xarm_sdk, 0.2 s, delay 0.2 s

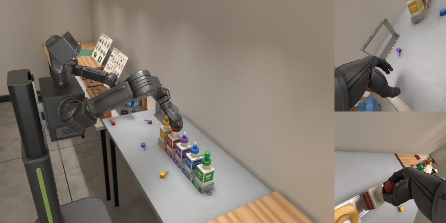R 539 -218 161, 0 0 -100, 47 -89 0, 19, tips 13 25 103, 20 55 104, 6 58 105, -8 36 47, -18 35 42. L 454 270 89, 0 0 -100, -87 50 0, 45, tips 12 -11 104, 20 -68 105, 5 -68 106, -8 -34 55, -18 -33 50. Base. Camera -46 -1176 829, 43 78 -45, 88 -47 4
right.set_servo_cartesian([539.0, -218.3, 161.5, -179.9, -0.2, 27.7])
right.set_gripper_position(205)
right.move_thumb(12.8, 24.5, 103.0)
right.move_index(20.2, 55.3, 104.4)
right.move_middle(5.7, 57.8, 105.0)
right.move_ring(-8.4, 35.8, 46.6)
right.move_little(-18.2, 35.3, 42.2)
left.set_servo_cartesian([453.7, 270.4, 88.7, 179.9, -0.2, -119.9])
left.set_gripper_position(474)
left.move_thumb(12.4, -10.6, 104.2)
left.move_index(19.9, -68.1, 105.2)
left.move_middle(5.4, -68.2, 105.5)
left.move_ring(-8.3, -33.6, 55.2)
left.move_little(-17.8, -33.0, 49.8)
base.move(0.0, 0.0, 0.0)

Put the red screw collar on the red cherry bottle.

right.set_servo_cartesian([538.8, -219.8, 160.2, -180.1, 0.0, 28.9])
right.set_gripper_position(312)
right.move_thumb(12.7, 18.0, 102.9)
right.move_index(20.2, 62.9, 104.2)
right.move_middle(5.6, 64.5, 104.7)
right.move_ring(-8.4, 35.8, 47.6)
right.move_little(-18.2, 35.3, 43.2)
left.set_servo_cartesian([453.4, 269.2, 89.2, 179.9, -0.1, -119.9])
left.set_gripper_position(475)
left.move_thumb(12.5, -10.4, 104.1)
left.move_index(19.9, -67.6, 105.2)
left.move_ring(-8.3, -33.6, 55.0)
left.move_little(-17.6, -33.0, 49.9)
base.move(0.0, 0.1, 0.0)
